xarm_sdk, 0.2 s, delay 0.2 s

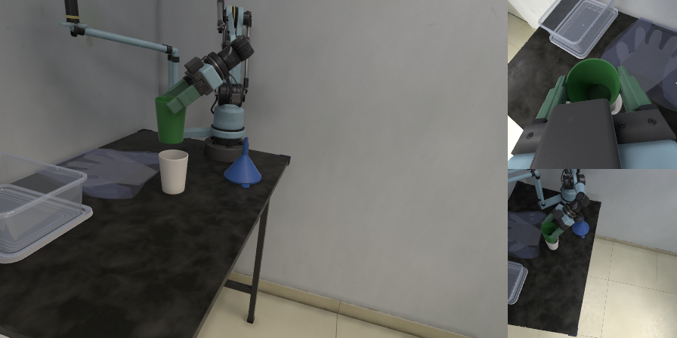R 229 -265 237, -6 -79 -61, -100 7 -1, 72. Camera 973 -476 402, -79 48 -38, 49 87 10
arm.set_servo_cartesian([229.4, -265.3, 237.4, -179.5, -52.2, -94.7])
arm.set_gripper_position(650)

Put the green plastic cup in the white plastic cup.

arm.set_servo_cartesian([213.8, -253.8, 211.3, -179.9, -51.9, -95.0])
arm.set_gripper_position(543)
